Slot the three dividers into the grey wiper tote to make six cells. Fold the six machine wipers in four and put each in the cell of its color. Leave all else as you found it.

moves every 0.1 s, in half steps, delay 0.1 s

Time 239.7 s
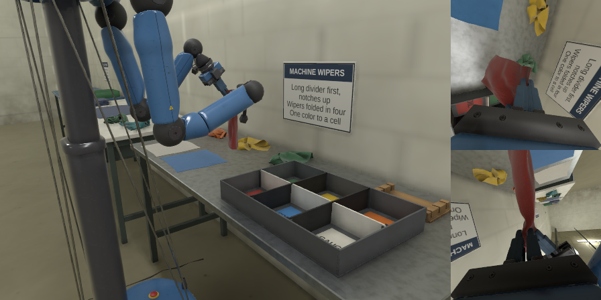C516 R508544583477525594403500477010e455551488 L499539601552581526568442544003e412549580

hold
hold
hold
hold
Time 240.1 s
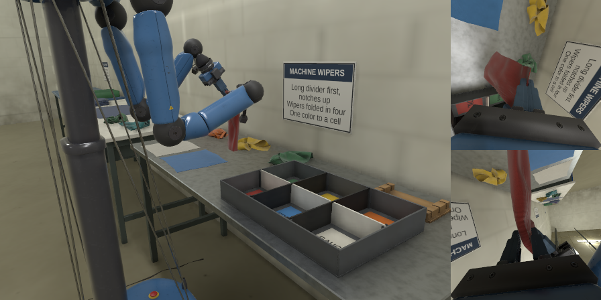C516 R507544584477525594403500476031e455551488 L499539601552581526568442544003e412549580

hold
hold
hold
hold
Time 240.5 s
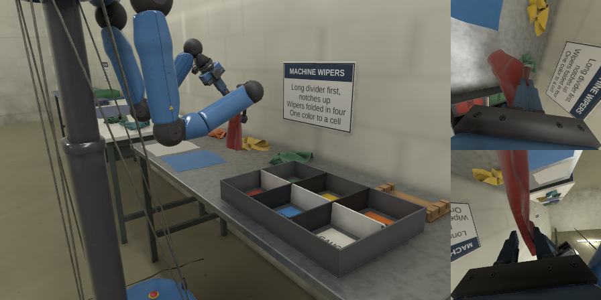C516 R507544584477525594403500477032e455551488 L499539601552581526568442544003e412549580

hold
hold
hold
hold
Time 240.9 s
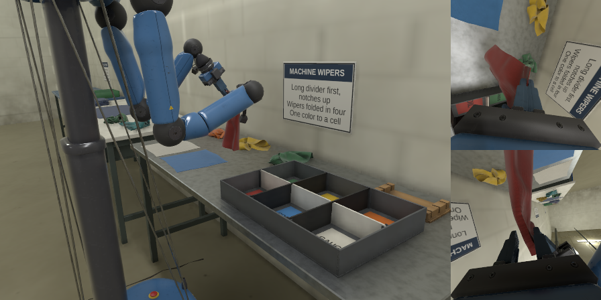C516 R507544584477525594403500477032e455551488 L499539601552581526568442544003e412549580

hold
R500500497
R501500492
R503500485500498500500
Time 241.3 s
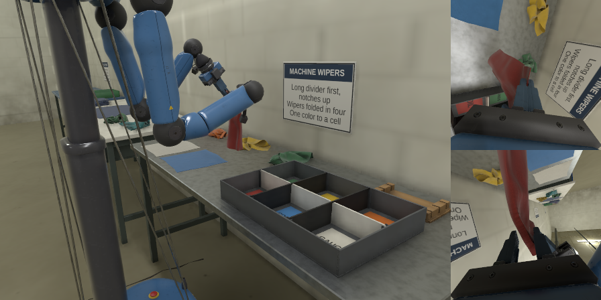C516 R508544583477525594403500477032e454551488 L499539601553581526568442544003e412549580

R505502478
R509502470500498500500
R511504463500498500500
R513506459500496500500
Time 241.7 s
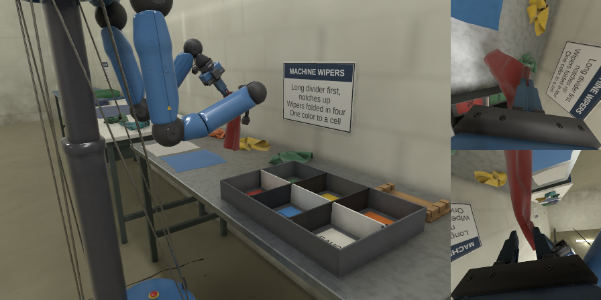C516 R509545576476524594403500475032e454551488 L499539601553581526568442544003e412549580

R514512460501494502500
R515518465501494502500
R514528473500492500500
R512534480500490500500
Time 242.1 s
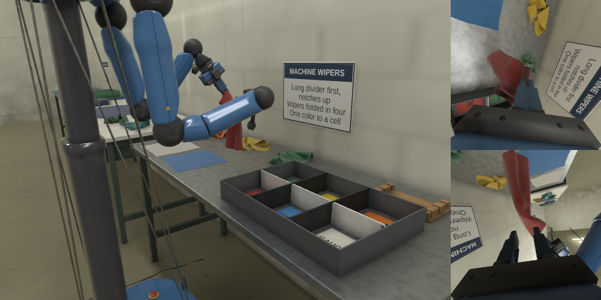C516 R513549568471524593405500470032e456551488 L499539601553581526568442544003e412549580

R513540484500490500500
R516542487499490498500
R512538490499490498500
R509532492500492500500
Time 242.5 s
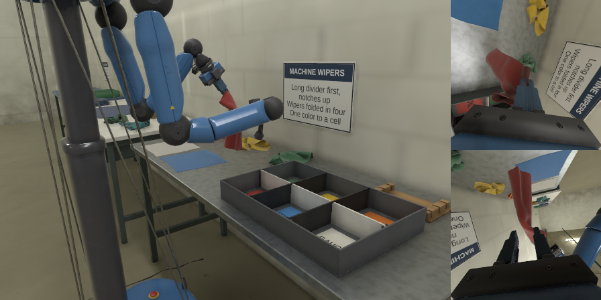C516 R516558565464524590407500463032e461550489 L499539601552581526568442544003e412549580

R506524495500494500500
R505516496
R503508497500498500500
hold
